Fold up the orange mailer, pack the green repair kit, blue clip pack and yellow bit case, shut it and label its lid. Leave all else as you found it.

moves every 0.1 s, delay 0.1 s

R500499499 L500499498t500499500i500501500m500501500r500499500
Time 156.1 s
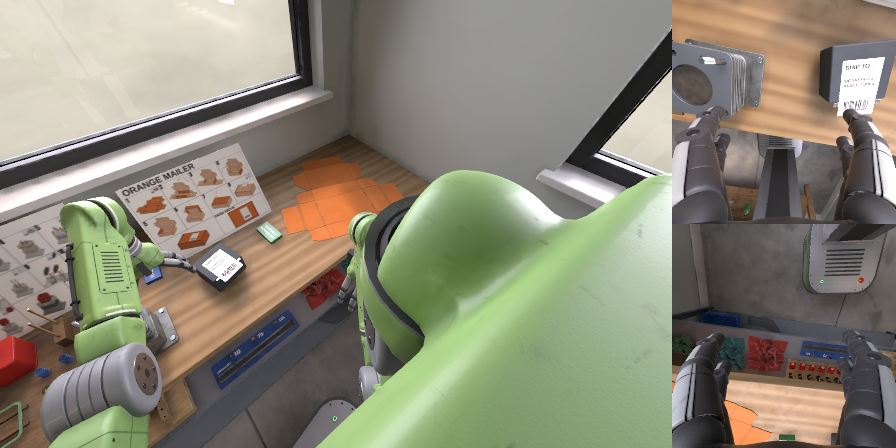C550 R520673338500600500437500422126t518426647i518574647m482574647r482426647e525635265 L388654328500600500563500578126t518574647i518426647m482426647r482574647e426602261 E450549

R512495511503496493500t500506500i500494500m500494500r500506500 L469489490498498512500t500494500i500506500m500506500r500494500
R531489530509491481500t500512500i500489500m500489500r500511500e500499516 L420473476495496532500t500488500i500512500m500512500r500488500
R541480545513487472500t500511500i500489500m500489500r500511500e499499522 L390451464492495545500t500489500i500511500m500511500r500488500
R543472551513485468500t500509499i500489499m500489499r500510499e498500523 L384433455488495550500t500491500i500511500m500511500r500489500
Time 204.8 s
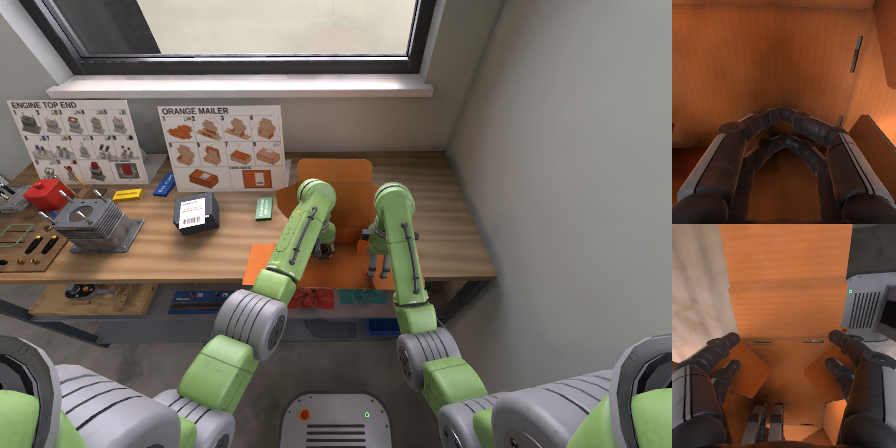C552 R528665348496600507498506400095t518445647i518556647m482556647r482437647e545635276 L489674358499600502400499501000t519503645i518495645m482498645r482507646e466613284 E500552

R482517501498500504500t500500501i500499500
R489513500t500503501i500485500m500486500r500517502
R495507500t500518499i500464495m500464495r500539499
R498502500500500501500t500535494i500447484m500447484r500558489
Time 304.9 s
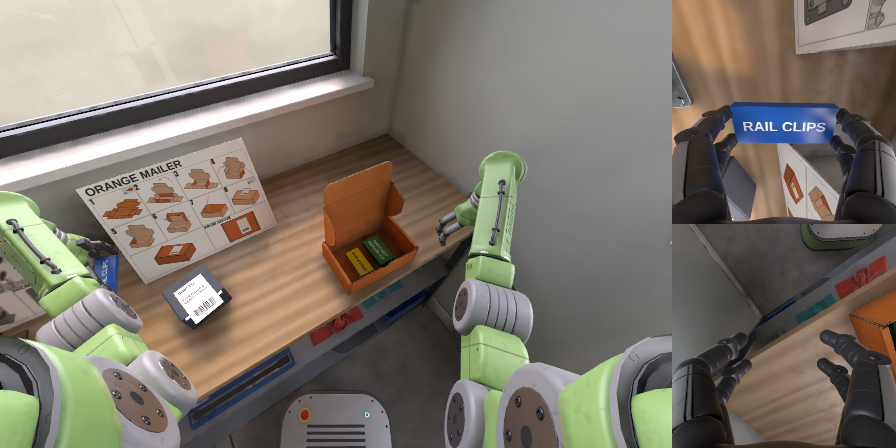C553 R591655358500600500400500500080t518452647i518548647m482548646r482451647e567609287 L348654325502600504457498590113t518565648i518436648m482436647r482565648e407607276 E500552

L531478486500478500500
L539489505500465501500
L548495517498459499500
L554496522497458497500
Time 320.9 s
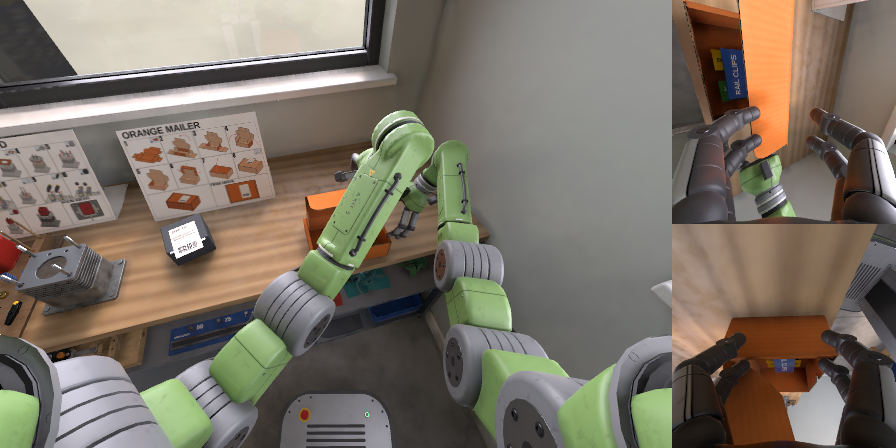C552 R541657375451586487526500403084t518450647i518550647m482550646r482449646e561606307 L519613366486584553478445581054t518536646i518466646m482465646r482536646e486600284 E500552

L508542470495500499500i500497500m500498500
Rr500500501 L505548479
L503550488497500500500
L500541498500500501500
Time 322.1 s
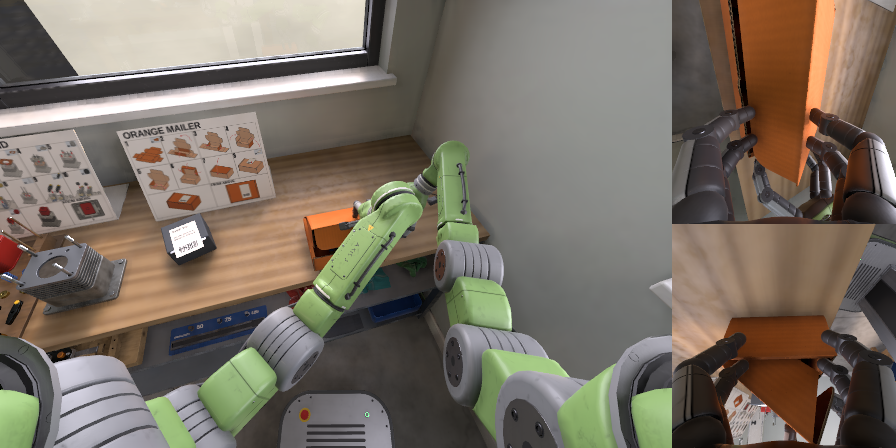C552 R542657375451586487526500403084t518450647i518550647m482548646r482448647e561606308 L521643361487587547477451584058t518533645i518459647m482459647r482533644e481615276 E500552

R499510500m500504502r500503500 L498525506480500495500t500490499i500526495m500526495r500484499
R500506501m500506501 L498524505482499496500t500484497i500537491m500538491r500474495
R501500501m500512501 L498522502486499497500t500473492i500554482m500554482r500459486
R506494502m500514500r500502500 L499520496490499498500t500464487i500564474m500564474r500448478
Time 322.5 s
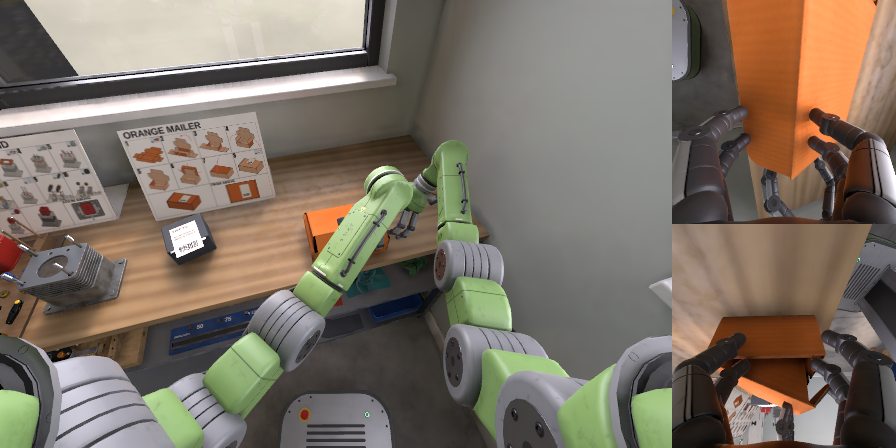C552 R542657375451586487526500403084t518450647i518550647m482542648r482450647e561606308 L521648360492595531476468592068t518535645i518451648m482451648r482539645e482610281 E500552

R509489502m500509499r500501500 L500519490r500450478
R507489500m500500499r500499500 L501510491t500526508i500466511m500468510r500532511
Rm500497499r500499500 L500512492i500465513m500469511r500532511
R499498497500500500500 L499511495499500499500t500525507
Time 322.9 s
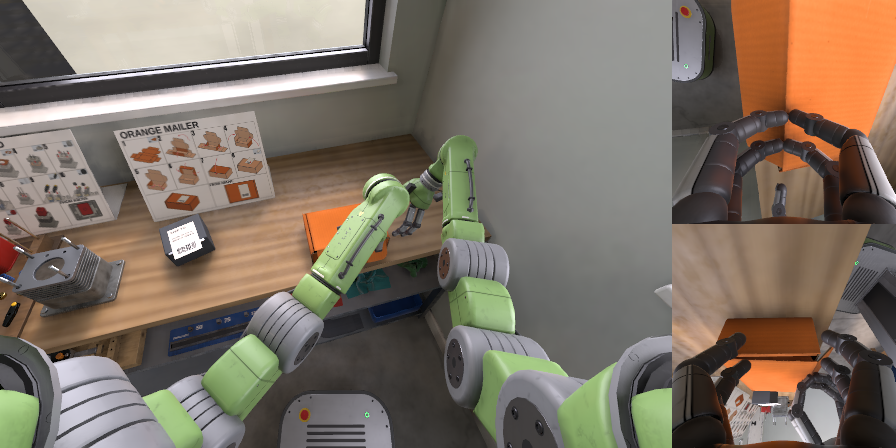C553 R545654374452587487526500403084t518450647i518550647m482552647r482450647e562604306 L522656355493597524475475594035t518528646i518477645m482476645r482520643e481611279 E500552

R499499499 L498511499m500488502r500521504
Lt500502500r500516503
Lt500502499r500514502
hold
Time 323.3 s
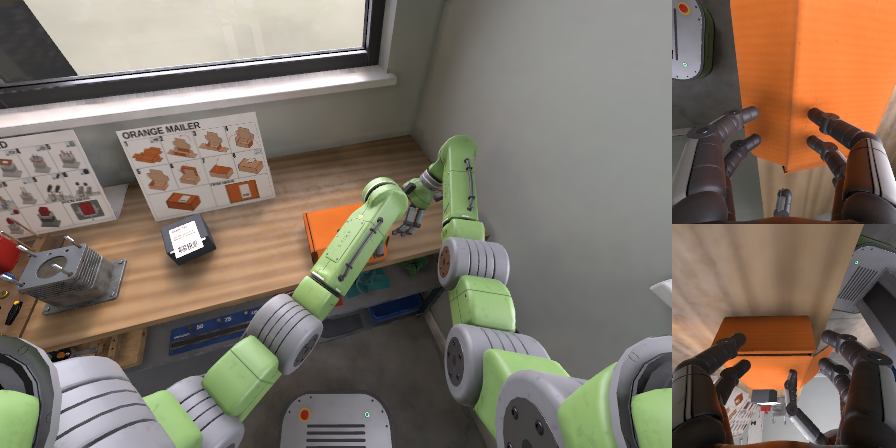C552 R545654375451586487526500403084t518450647i518550647m482550647r482450647e562604308 L522657356494597525475474593054t519534646i518464647m482464647r482538646e481612280 E500552

hold
Lr500504502
Lt500502501r500503502
Lr500502502
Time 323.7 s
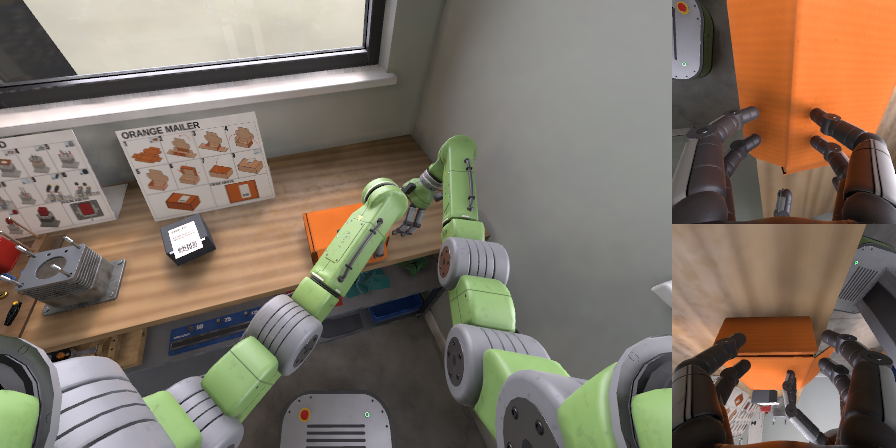C552 R545654375451586487526500403084t518450647i518550647m482550647r482450647e562604307 L522657356494597525475474593057t519537646i518464647m482464647r482541646e481613279 E500552

Lr500501502
R498500501 Lr500500502
Lr500499502
R498501500 Lt500500501
Lt500499501r500498502
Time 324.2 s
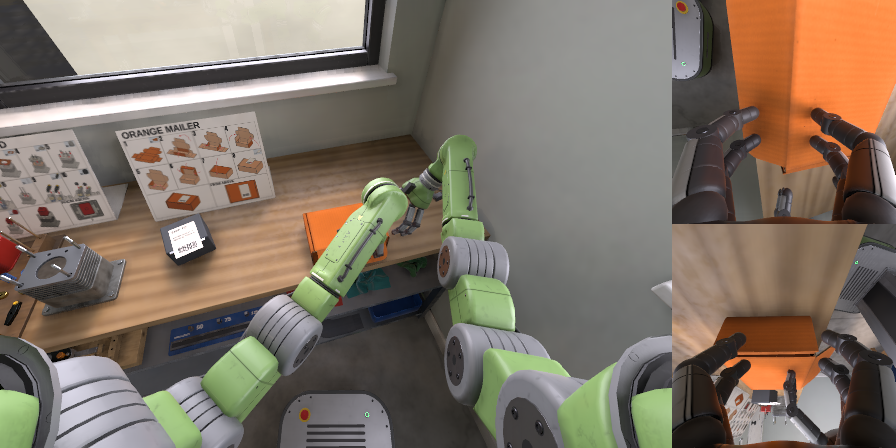C553 R545654375451586487526500403084t518450647i518550647m482550647r482450647e562604307 L522657356494597525475474593057t519537646i518464647m482464647r482540647e481613279 E500552

R499500500 Lt500499500r500498501
Lr500497501
R495501504 L498505498500500502500t500499500
R488505510502501500500 L499498497506500503500t500499500r500496501
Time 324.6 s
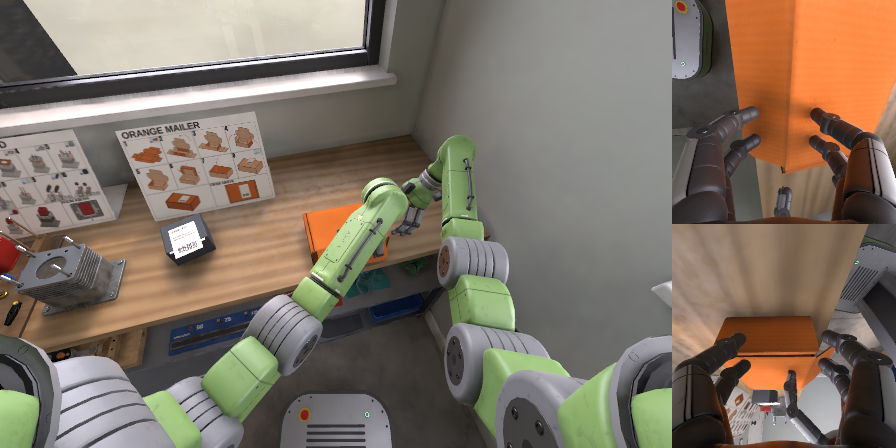C553 R544654375451586487526500403084t518450647i518550647m482550647r482450647e562604307 L522657356494596526475474593056t519537647i518464647m482464647r482539647e480613279 E500552

R487507511 L499492497511501503500r500495501
R492508505 L499484498514501504500r500495500
R497507500500500500500 L500482498514500504500r500498499
R499510497499500500500 L500482499513500503500r500500499
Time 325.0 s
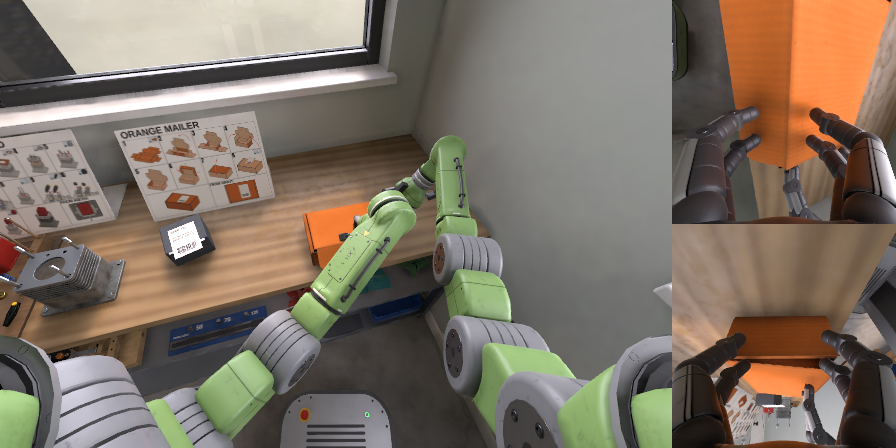C553 R541657379451586488525501403084t518450647i518550647m482551646r482450647e561604309 L522653355489590542478457588056t519536647i518464647m482464647r482535648e480616273 E500552

R499511497 L499483502509500502500r500501499
R499511498m500499501 L498486506
R499511498 L497487510
L496487511
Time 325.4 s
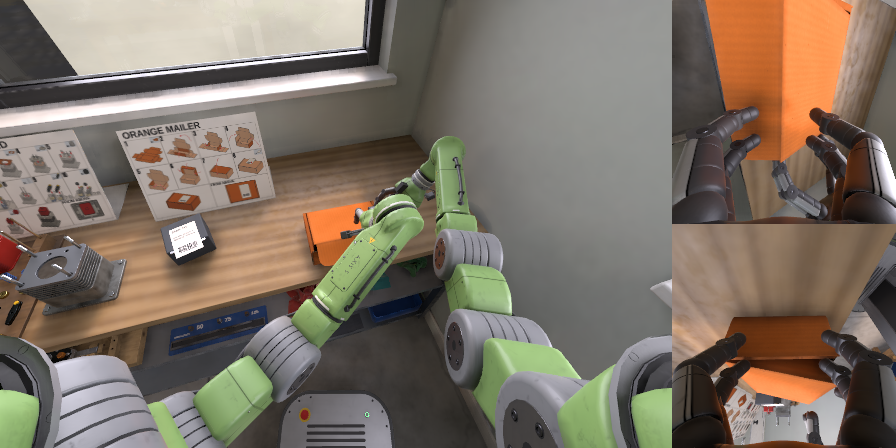C552 R541657380450586487526500403084t518450647i518550647m482551645r482450646e561603312 L522646357487585551479448583056t519536647i518464647m482464647r482535647e480617272 E500552

Rm500498502 L497487511501500500500
R500511496500500498500 L497489511
L497492511
Rm500497502r500499501 L497496511
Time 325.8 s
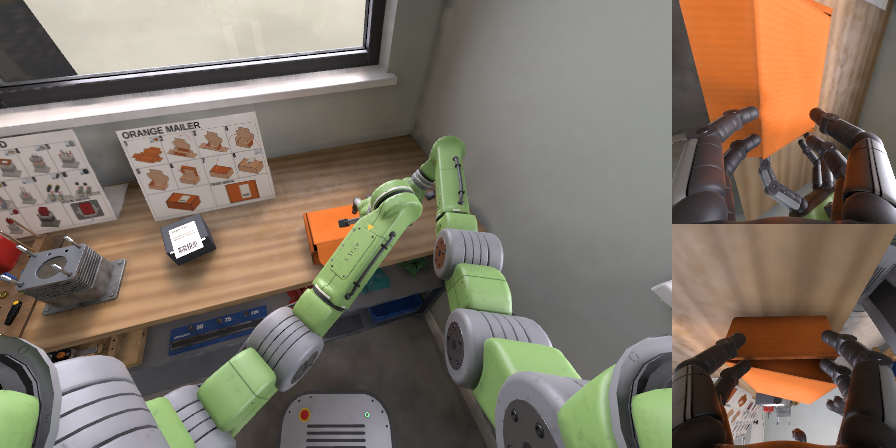C552 R541657380451586487526500403084t518450647i518550647m482551646r482451646e561603312 L520641362487585551479447582056t519536647i518464647m482464647r482536647e481614275 E500552

Rm500497502 L498500509
Rm500496502r500499501 L498502508
Rm500496502 L498502505
L499501503
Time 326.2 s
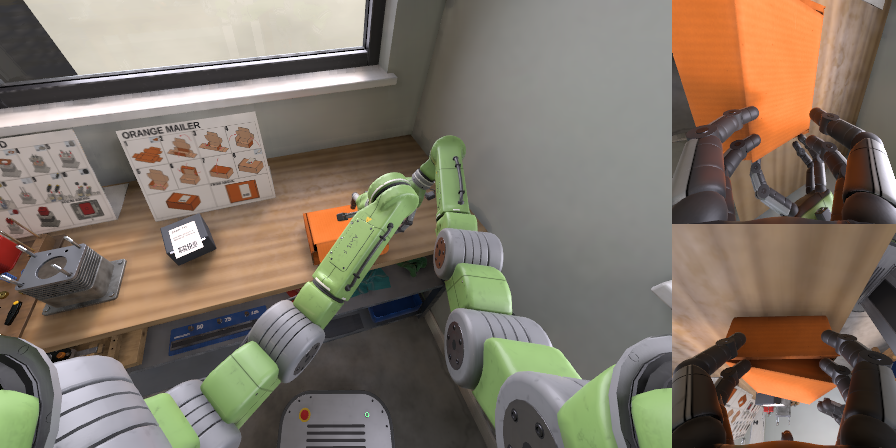C552 R541657380451586487526500403084t518450647i518550647m482551646r482451647e561603312 L519641366487585551479447582056t519536647i518464647m482464647r482536647e482613277 E500552

Rm500496502r500498501
hold
Rm500496502
Rr500498500
Rm500495502
L500501501
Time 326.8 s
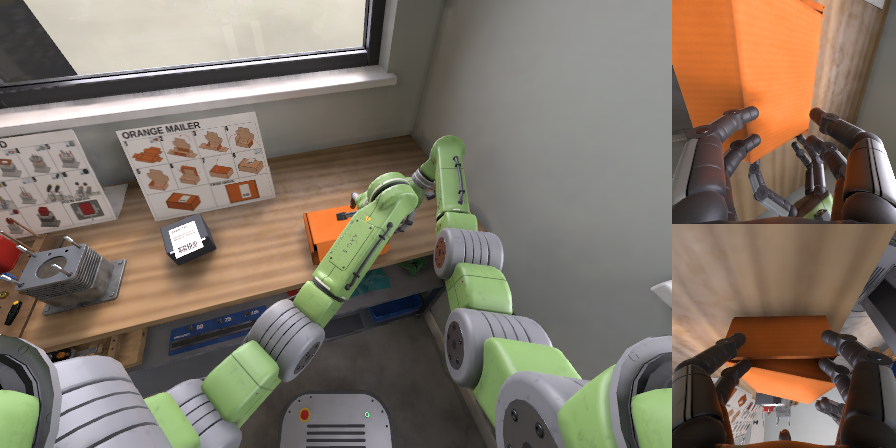C552 R541657380451586487526500403084t518450647i518550647m482551647r482450647e561603312 L519641366487585551479447582056t519536647i518464647m482464647r482536647e482613278 E500552

Rm500495501
L500500501
hold
hold
R499507497 L501496494
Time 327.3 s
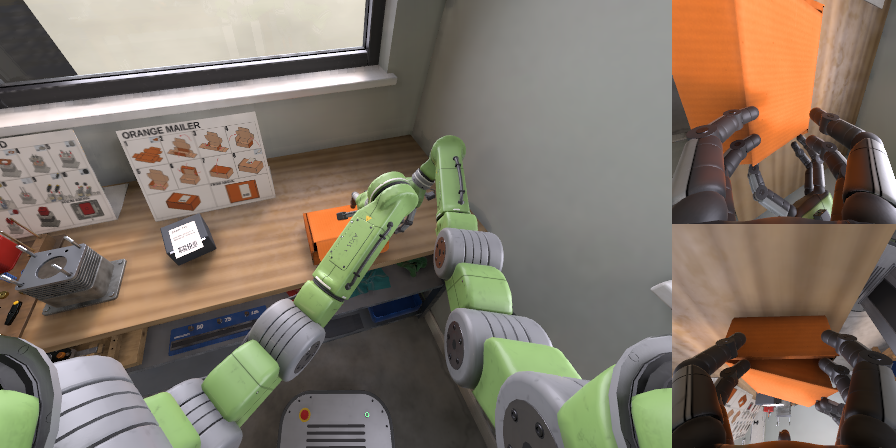C552 R541657380451586487525500403084t518450647i518550647m482551647r482450647e561603312 L519641366487585551479447582056t519536647i518464647m482464647r482536647e482613278 E500552

R500502497 L503491488
R502498497m500495501 L503483486
R503495497501501499500 L503476486
R502494497m500498500r500501500 L501469491
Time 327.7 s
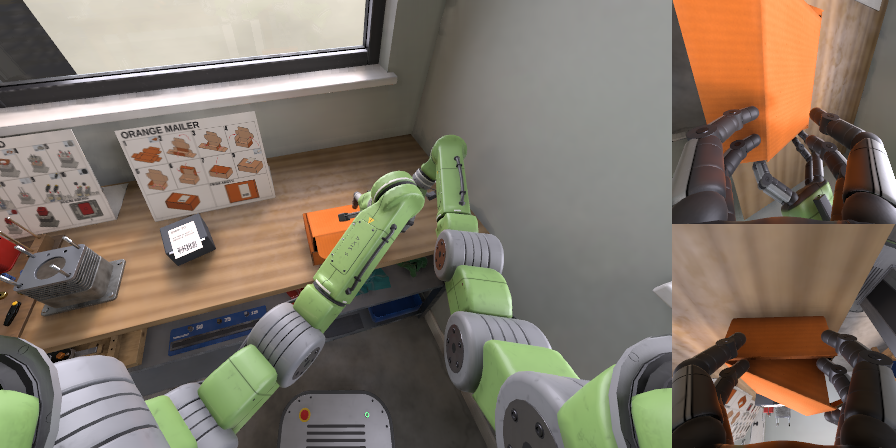C553 R541657378451586487525499403084t518450647i518550647m482547648r482448647e561603310 L521635361487585551479447582056t519536647i518464647m482464647r482536647e482612275 E500552

Rm500503499 L499466497
L498468503
Rr500501500 L497474507
L497484505
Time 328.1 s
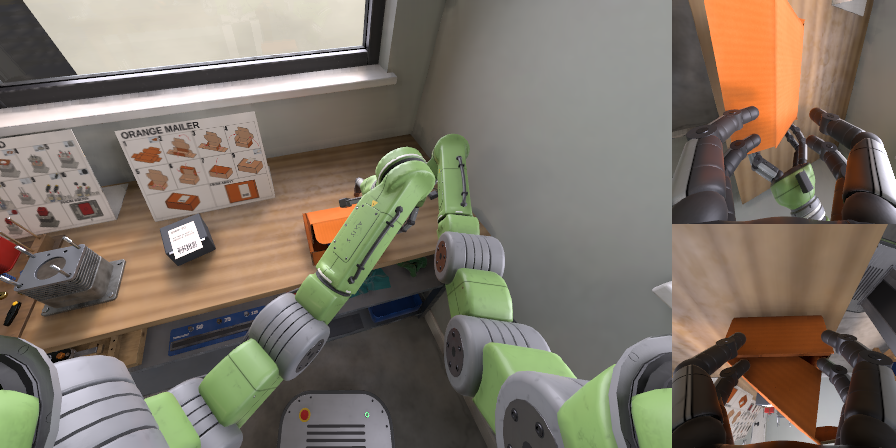C553 R542656378451587488525500403084t518450647i518550647m482549647r482449647e561603309 L521622361487585551479447582056t519536647i518464647m482464647r482536647e484606276 E500552

Rm500501500
L499499499
hold
hold
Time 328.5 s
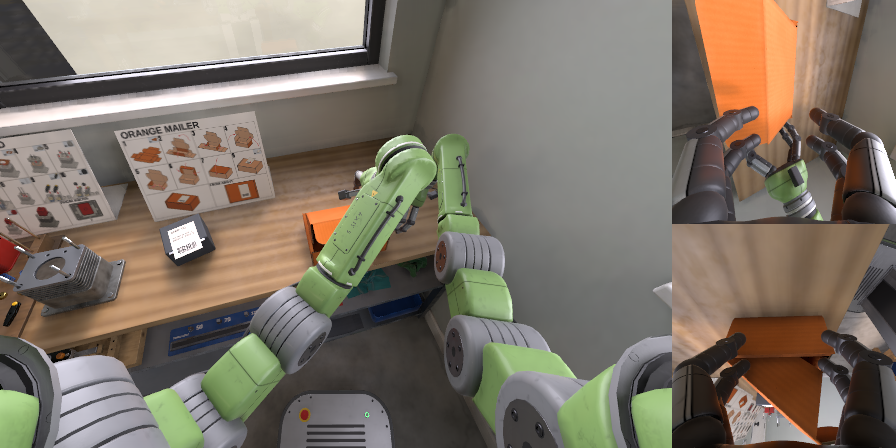C553 R542656378451587488525500403084t518450647i518550647m482550647r482450647e561603309 L520619362487585551479447582056t519536647i518464647m482464647r482536647e484603278 E500552

hold
R499499498 L499500498
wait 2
L498500498
hold
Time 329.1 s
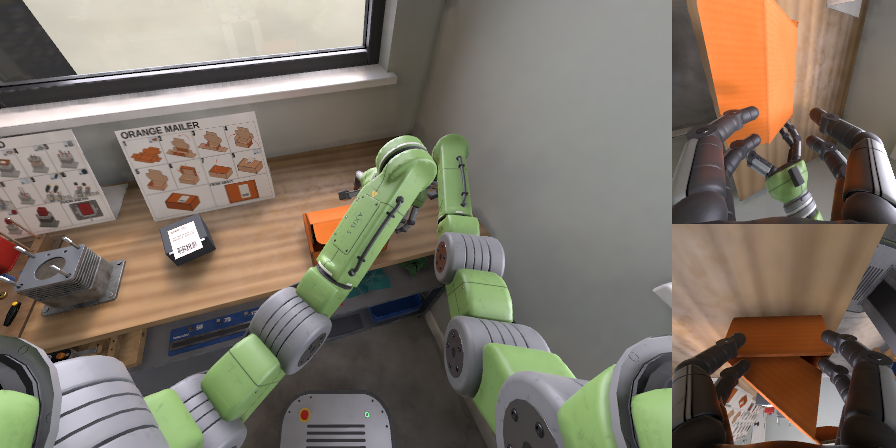C553 R542655378451587488525500403084t518450647i518550647m482550647r482450647e561603309 L520620362487585551479447582056t519536647i518464647m482464647r482536647e484603278 E500552

R499499498
R498501498e500495500 L494504493
R498505499 L484513481501500501500
R497508499 L481519478502500501500
